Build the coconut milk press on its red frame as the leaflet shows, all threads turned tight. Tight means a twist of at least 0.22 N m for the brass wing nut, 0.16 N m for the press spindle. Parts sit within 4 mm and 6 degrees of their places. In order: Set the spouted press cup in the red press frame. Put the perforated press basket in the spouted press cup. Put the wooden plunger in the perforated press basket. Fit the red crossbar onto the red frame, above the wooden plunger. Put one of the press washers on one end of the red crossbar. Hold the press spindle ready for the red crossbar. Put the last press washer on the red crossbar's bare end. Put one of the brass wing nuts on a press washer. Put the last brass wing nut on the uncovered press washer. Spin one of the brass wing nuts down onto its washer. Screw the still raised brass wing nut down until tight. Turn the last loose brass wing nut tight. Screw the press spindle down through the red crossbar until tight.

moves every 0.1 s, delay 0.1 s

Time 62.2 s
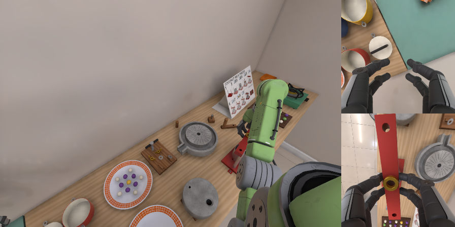C543 R589639360499600500426499567026t518465646i518507643m482508643r482466646e561604294 L344664271500600500403500476036t519526647i518474646m482475646r482525646e412621243

hold
R514502502500502500500i500475486m500472484r500536486
R530507505500504500500e515499511
R545511508500507500500e522494515
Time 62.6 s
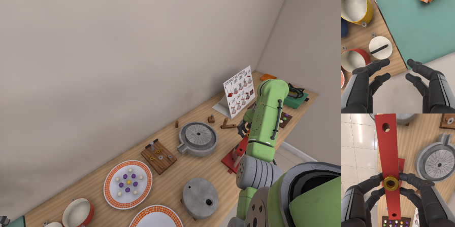C543 R592640361499600500427499568026t518465646i518507643m482508643r482466646e562604295 L344664271500600500403500476036t519526647i518474646m482475646r482525646e412621243

R553514510500509500500e527493516
R548514509500509500500i500474485m500471482
R537511506500506499500
R520504502
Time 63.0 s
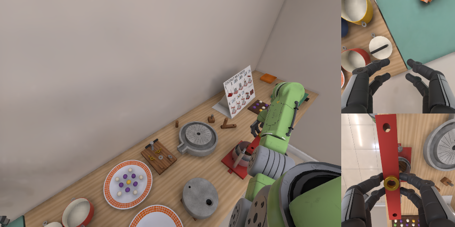C543 R611646365498600499435499576026t518466646i518508644m482509644r482467645e572602302 L343664271500600500403500476036t519526647i518474646m482475646r482525646e412621243

R505499499501501499500
hold
hold
hold
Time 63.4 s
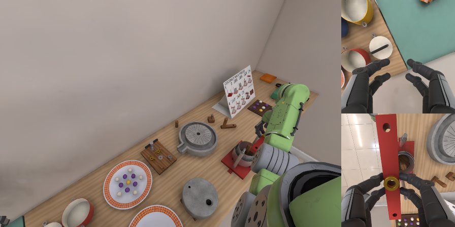C543 R616648366499600500437500577026t518466646i518508644m482509644r482467645e575602303 L343664271500600500403500476036t519526647i518474646m482475646r482525646e412621242

hold
R500499500
hold
hold
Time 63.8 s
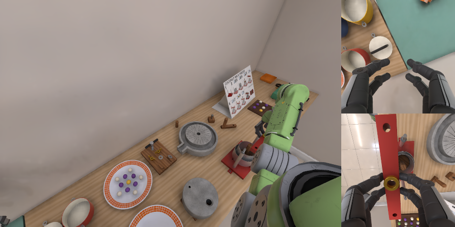C543 R616648366499600500437500577026t518466646i518508644m482509644r482467645e575603303 L343664271500600500403500476036t519526647i518474646m482475646r482525646e412621243

R499497499
hold
hold
R494502505
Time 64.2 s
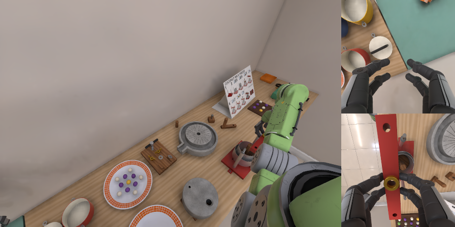C543 R616648366499600500437500577026t518466646i518508644m482509644r482467645e575603304 L344664271500600500403500476036t519526647i518474646m482475646r482525646e412621243

R489506511
R487508513
R488508511499501500500
R492508506
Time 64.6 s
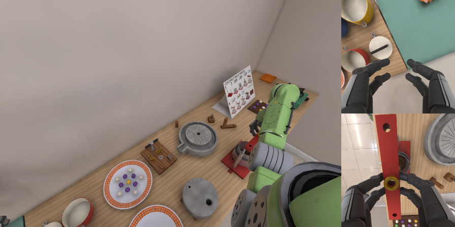C543 R612651371499600499437500577026t518466646i518508644m482509644r482467645e574604306 L343664271500600500403500476036t519526647i518474646m482475646r482525646e412621243

R497507501
R499507498
R500508498
R500513498i500473484m500470481r500535487
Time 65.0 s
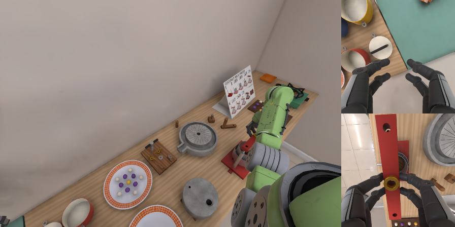C543 R611656372499600499437500578026t518466646i518508644m482509644r482467645e573606307 L344664271500600500403500476036t519526647i518474646m482475646r482525646e412621242

R500516499
R499514499
R499510499
R500504498
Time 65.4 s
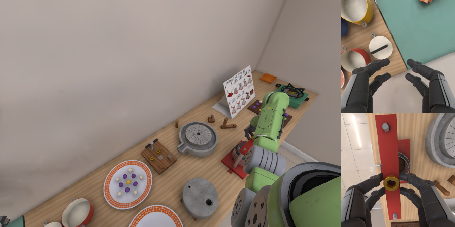C543 R610663373499600499437500578026t518466646i518508644m482509644r482467645e573610307 L343664271500600500403500476036t519526647i518474646m482475646r482525646e412621242

hold
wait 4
R499497499
hold
R499497498
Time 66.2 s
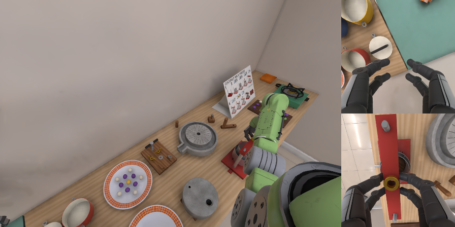C543 R610664372499600499437500578026t518466646i518508644m482509644r482467645e573611306 L344664271500600500403500476036t519526647i518474646m482475646r482525646e412621242

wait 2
R499499498t500517496i500479489m500476487r500527492
Rt500506499i500492497m500491496r500510498
Rt500499500i500501500m500501500r500499500
Rt500499500i500501500r500499500
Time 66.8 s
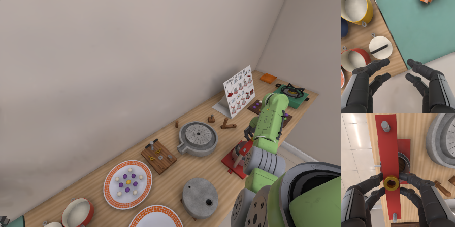C543 R610664372499600499437500578027t518465646i518508644m482509644r482466646e573611306 L344664271500600500403500476036t519526647i518474646m482475646r482525646e412621242

Rt500499500i500502500m500501500r500499500
Rt500498500i500502500m500502500r500499500
R500499499t500495500i500508500m500508500r500495500
Rt500489500i500520501m500522501r500488500
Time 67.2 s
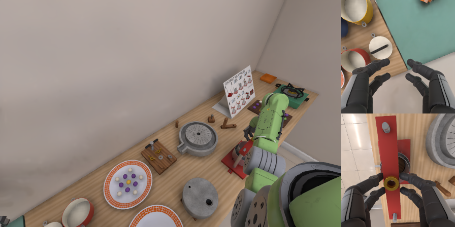C543 R610663372499600499437500578033t518462646i518511644m482512644r482464646e573611307 L344664271500600500403500476036t519526647i518474646m482475646r482525646e412621243

Rt500488500i500529502m500529502r500487501
Rt500493501i500526502m500525502r500492501
Rt500499501r500498501
Rt500502500i500508500m500507500r500502500
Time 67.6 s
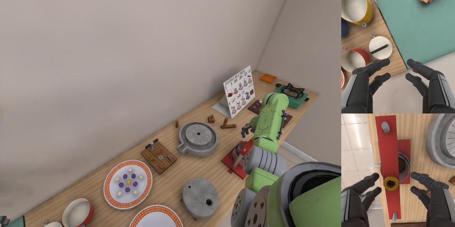C543 R610663372499600499437500578072t518451647i518539647m482539647r482452647e573611307 L344664271500600500403500476036t519526647i518474646m482475646r482525646e412621243

Rt500504500r500504500
Rt500504500
hold
hold
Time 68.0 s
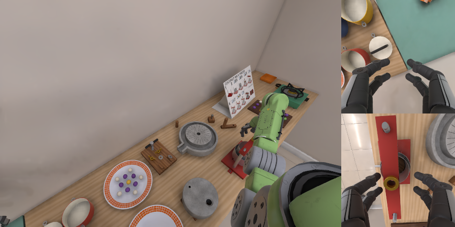C543 R610663372499600499437500578072t518456647i518543647m482544647r482455647e573611307 L344664271500600500403500476036t519526647i518474646m482475646r482525646e412621243

hold
R500488499
R500477499
R500473498
R499476498
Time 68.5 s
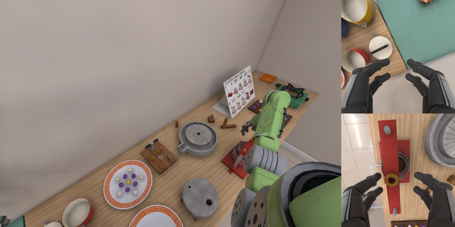C543 R610659373499600499437500578072t518456647i518543647m482544647r482456647e573608307 L344664271500600500403500476036t519526647i518474646m482475646r482525646e412621243

R500485499
R500494499
hold
hold
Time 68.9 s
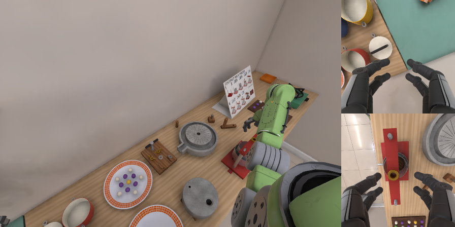C543 R610652372499600499437500578072t518456647i518543647m482544647r482456647e574605308 L344664271500600500403500476036t519526647i518474646m482475646r482525646e412621243

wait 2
Rt500498500i500502500m500502500r500499500
Rt500491502i500509502m500509502r500492502
Rt500481502i500520502m500520502r500481502
Rt500477500i500525500m500525500r500475500
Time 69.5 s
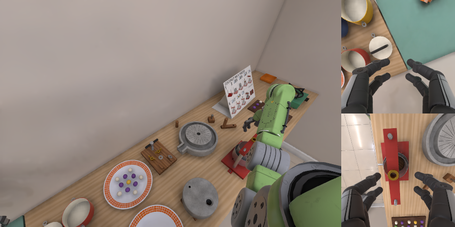C543 R610652372499600499437500578077t518453647i518546647m482546647r482454647e573605307 L344664271500600500403500476036t519526647i518474646m482475646r482525646e412621243

Rt500481498i500521498m500521498r500479498
Rt500488498
Rt500494499
hold
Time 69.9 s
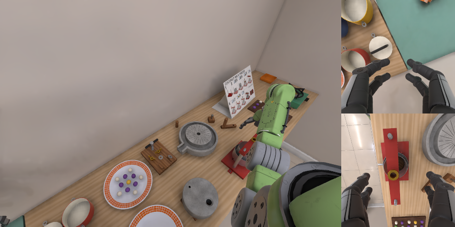C543 R610652372499600499437500578126t518428647i518572647m482572647r482428647e573605307 L344664271500600500403500476036t519526647i518474646m482475646r482525646e412621243

Ri500501500
R491496499501499500500t500511500i500494500m500494500r500506500
R475490499501498501500t500513500i500488500m500489500r500511500
R457490498500497501500i500488500m500488500r500512500
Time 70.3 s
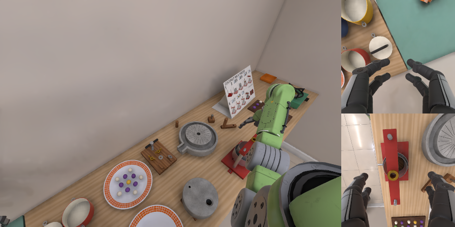C543 R609651372499600499437500578126t519428647i518572647m482572647r482428647e572605307 L344664271500600500403500476036t519526647i518474646m482475646r482525646e412621243

R442495498501496502500t500507499i500489499m500489499r500511499e472505491
R435504498501495503500t500506500i500489500m500489500r500511500e471511488
R435513498501494503500t500505500i500488500m500488500r500511500e472515488
R436520498502493504500t500505500i500488500m500488500r500512500
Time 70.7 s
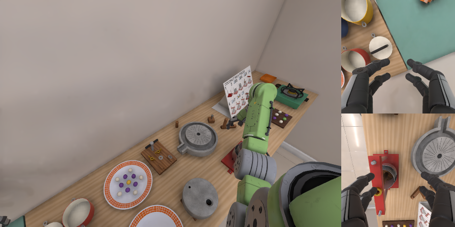C543 R586651372497600501432497574099t518442647i518557646m482557646r482443647e562609302 L344665271500600500403500476036t519526647i518474646m482475646r482525646e412622243

R438522499502493504500t500507500i500488496m500488497r500512497
R440524499502493504500t500508499i500488491m500488491r500512492
R439526498502493504500t500508500i500487486m500487486r500513487
R439527498502493504500t500508497i500488488m500488487r500512487
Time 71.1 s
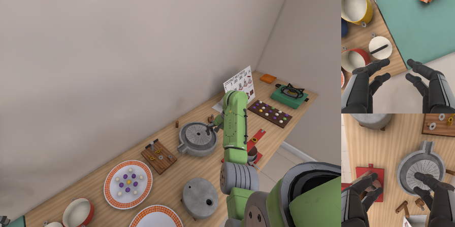C543 R559660372492600503425492566075t518450647i518541643m482541643r482459644e551618297 L344664271500600500403500476036t519526647i518474646m482475646r482525646e412622243

R440527498502494504500t500509493i500489492m500489492r500511491
R441527498503494504500t500509490i500491497m500491497r500509496
R441528498503494504500t500512487i500498499m500497499r500502499
R442530499502494503500t500511491i500497500m500496500r500504500
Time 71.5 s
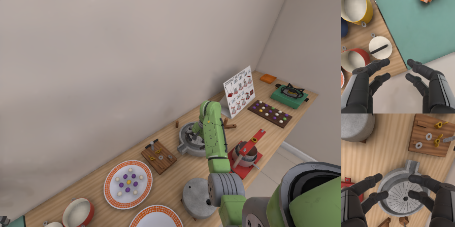C543 R532672372488599505420487558050t518461640i518527631m482527631r482473631e543627293 L344665271500600500403500476036t519526647i518474646m482475646r482525646e412622243

R444533500502495503500t500509495m500498500e483509499
R450533500503496503500t500507498e485506500
R460530500502497502500t500496503i500497499m500497499r500503499e488505501
R475520501502498502500t500503500i500499500m500499500r500501500e492505503 Le499500501
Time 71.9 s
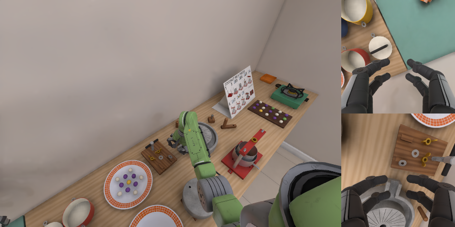C543 R508686372484599506416483551035t518473631i518524631m482524631r482476631e535631293 L344664271500600500403500476036t519526647i518474646m482475646r482525646e412621243

R490509501t500503499
R500501500m500501500r500499500
hold
hold
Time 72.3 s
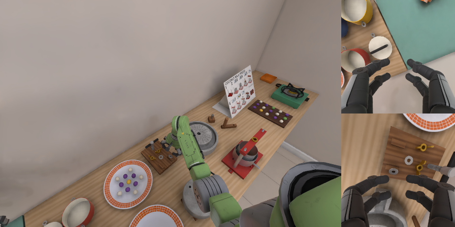C543 R501690372482598507415481549031t518476631i518523631m482523631r482477631e533631293 L344663271500600500403500476036t519526647i518474646m482475646r482525646e413621243

hold
hold
R503500501
hold
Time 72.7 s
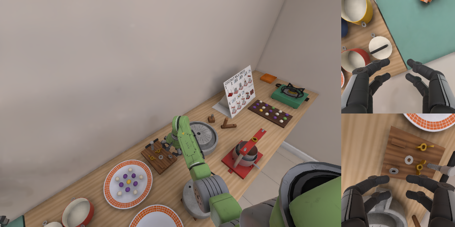C543 R501690372482598508415481550031t518476631i518523631m482524630r482476631e533632293 L344664271500600500403500476036t519526647i518474646m482475646r482525646e412621243

R502500500
hold
hold
R503510500496506497500
R504521500493512495500
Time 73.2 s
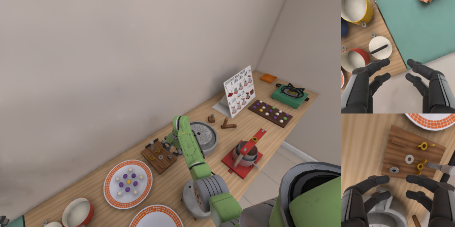C543 R501691372482598508415481550031t518476631i518523631m482524630r482476631e533632293 L344663271500600500403500476036t519526647i518474646m482475646r482525646e412621243

R503526500494511496500
R503525500497507497500
R502522499499504499500
R501517498500501500500
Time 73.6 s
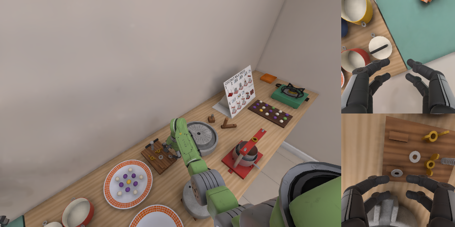C543 R503701373489599501423491563031t518476631i518523631m482524630r482476631e532631298 L344664271500600500403500476036t519526647i518474646m482475646r482525646e412621243

R502508498
R501502499
hold
hold
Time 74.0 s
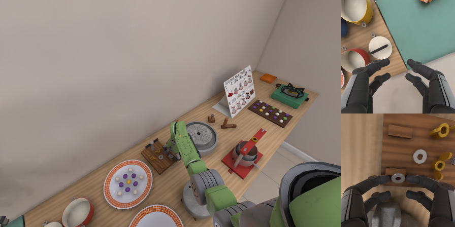C543 R503706373489599501423491563031t518476631i518523631m482524630r482476631e531632298 L344663271500600500403500476036t519526647i518474646m482475646r482525646e412621243

Rt500502500i500497500m500497500r500503500
Rt500505500i500495500m500495500r500505500
Ri500495500
Ri500495500m500495500r500505500
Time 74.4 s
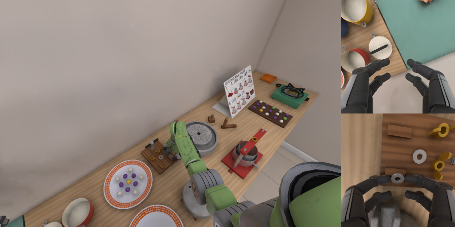C543 R503706373489599501423491563025t518479631i518520631m482521630r482479631e531632298 L344664271500600500403500476036t519526647i518474646m482475646r482525646e412621243

Rt500498500i500499500m500495500r500505500
Ri500500499m500495500r500505500
Rm500495500r500505500
Rm500495500r500505500
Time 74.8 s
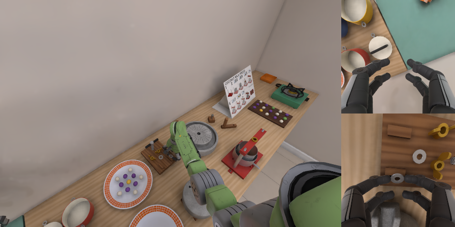C543 R503706373489599501423491563025t518478631i518520631m482515630r482485631e531632298 L344664271500600500403500476036t519526647i518474646m482475646r482525646e412621243

Rm500495500r500505500
Rm500495500r500505500
Rm500495500r500505500
Rm500495500r500505500
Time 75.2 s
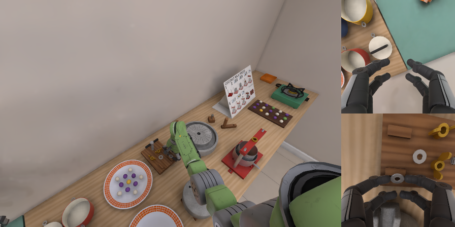C543 R503706373489599501423491563026t518478631i518520631m482509631r482491631e531632298 L344663271500600500403500476036t519526647i518474646m482475646r482525646e412621243

Rt500503500m500499500r500501500
Rt500506499i500495499m500497498r500503498
hold
Rr500503498
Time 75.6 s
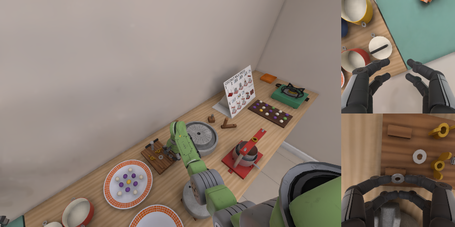C543 R503706373489599501423491563023t518481631i518520631m482507630r482493630e531632298 L344663271500600500403500476036t519526647i518474646m482475646r482525646e412621243

Ri500495498
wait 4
R501500498
hold
hold
R501496497t500503499i500494498m500497499r500503499
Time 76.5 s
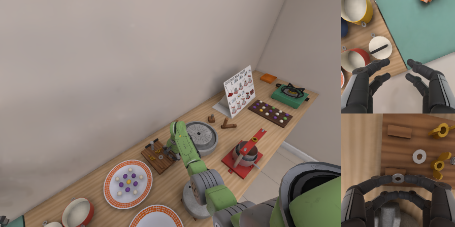C543 R503706372489599501423491563022t518482631i518520631m482507630r482493630e531632298 L344663271500600500403500476036t519526647i518474646m482475646r482525646e412621243

R500491497i500493497m500496498r500504498
R499485497t500503499
R500479496i500495498m500497499r500503499
R502470495500500499500
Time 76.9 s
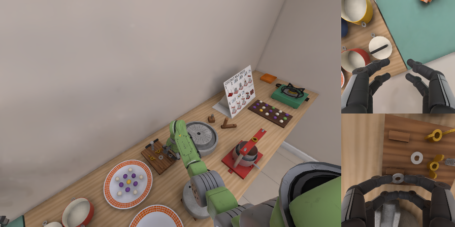C543 R502701371489599502423491563020t518482631i518519631m482506630r482494630e531632297 L344663271500600500403500476036t519526647i518474646m482475646r482525646e412621243

R507463495500501498500
R524461499501502497500
R544464504502503496500t500503499i500494497m500496498r500504498
R556471507503503495500t500504499
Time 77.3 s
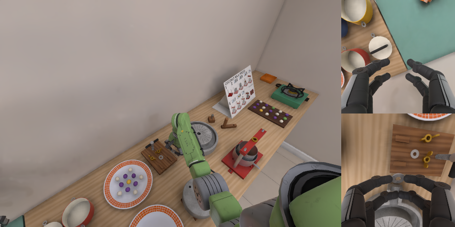C543 R509686371493600503424492565020t518482631i518519631m482506630r482494630e533630294 L344664271501600500403500476036t519526647i518474646m482475646r482525646e413621243

R561476509503503495500i500493497m500495498r500505498
R563478510502503495500t500504498i500492496m500495497r500505497
R564478511502504495500
R563479510503504494500
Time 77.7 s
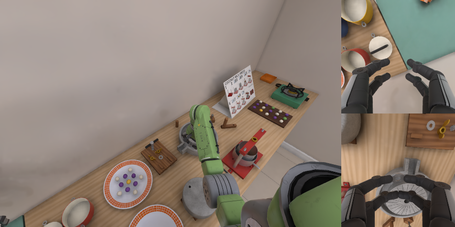C543 R534675375499600508427494568020t518483631i518519631m482506630r482494630e540627294 L344663271500600500403500476036t519526647i518474646m482475646r482525646e412621243

R563478510504504494500
R563477510504503493500
R562477509504503493500
R562478509504504494500e518486510
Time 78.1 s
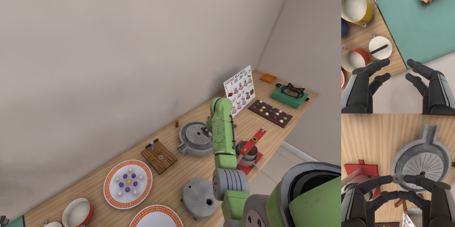C543 R562666380508599513430496571020t518483631i518519631m482506630r482494630e548624297 L344663271500600500403500476036t519526647i518474646m482475646r482525646e412621243

R562478509504504494500t500503499i500493497m500496498r500504498
R562480508504504494500i500494497
R562482508504503495500i500493497
R563483508504503495500t500504498i500492496m500495497r500505497
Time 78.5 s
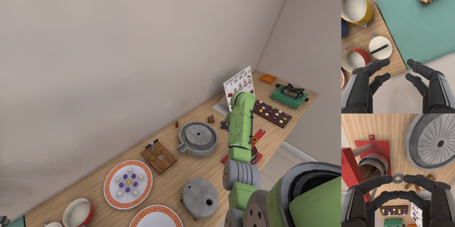C543 R589658384517597518434497575020t518483631i518519631m482506630r482494630e556620301 L344664271500600500403500476036t519526647i518474646m482475646r482525646e412621243

R564486507504503495500
R564490506503503496500
R563494504503502496500
R556498503503502496500
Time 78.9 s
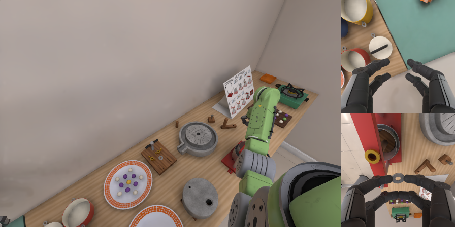C543 R616653387523595521437498578020t518483631i518519631m482506630r482494630e568614306 L344664271500600500403500476036t519526647i518474646m482475646r482525646e412621243

R545501502
R525501500
R507500499501500499500
Rt500503499i500493497m500496498r500504498
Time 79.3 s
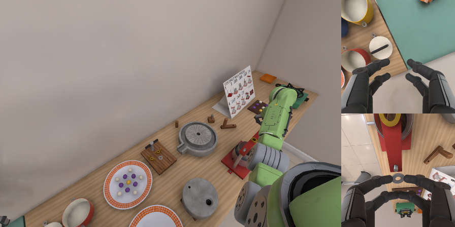C543 R632653388525594523438498578020t518483631i518519631m482506630r482494630e576610309 L343664271500600500403500476036t519526647i518474646m482475646r482525646e412621243

R498499499t500502499i500495497m500497499r500503499
hold
Ri500494497
Rt500503499
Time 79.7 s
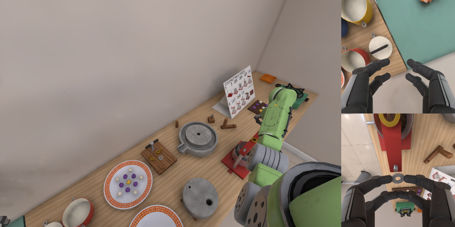C543 R632653388526594523438498578020t518482631i518519631m482506631r482494631e577610309 L344664271500600500403500476036t519526647i518474646m482475646r482525646e412621243

R499499499
hold
R499499499
hold
hold
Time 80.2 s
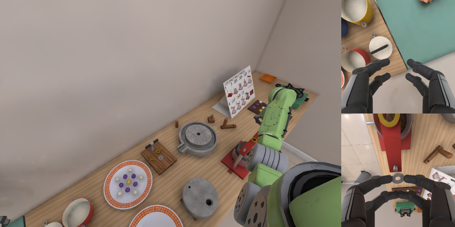C543 R632653388526594523438498578020t518482631i518518631m482506631r482494631e576611309 L344664271500600500403500476036t519526647i518474646m482475646r482525646e412621243

R501504497500500505500
R501508495500500510500
R501509495500500509500
R501507496500500506500
